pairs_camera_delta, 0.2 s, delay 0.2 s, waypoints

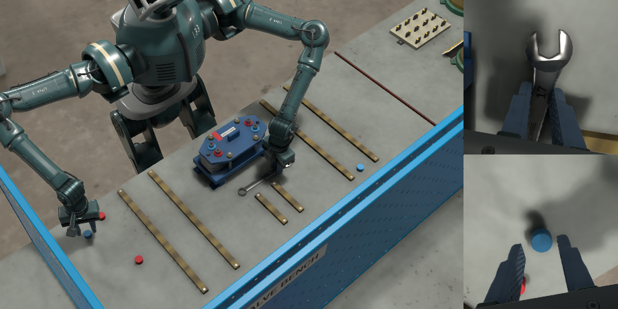R -445 230 1727, 0 61 79, -97 18 -14, 35. L 151 45 1896, 0 60 80, 61 63 -48, 20. Base. Camera 2364, 0 -61 -80

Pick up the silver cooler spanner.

L: position x=+1 y=-23 z=-56 rotation rx=+0.0 ry=+0.5 rz=+0.7 grip=-20 | base forward=+0 left=+0 turn_left=+0.0
